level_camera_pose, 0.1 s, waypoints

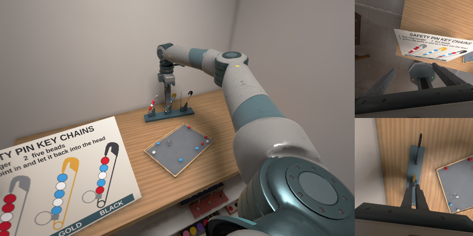R -51 476 785, -1 100 0, 28 0 -96, 10. L -403 230 151, 0 100 0, 67 0 74, 128. Base. Head -48 37. Camera 1402, 0 60 80, 100 0 0
R487619446499600500528500404010 L399558288500600500567500574128 B500500500 E500500

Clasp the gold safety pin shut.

R488620448500600500528500404010 L399557288500600500567500574128
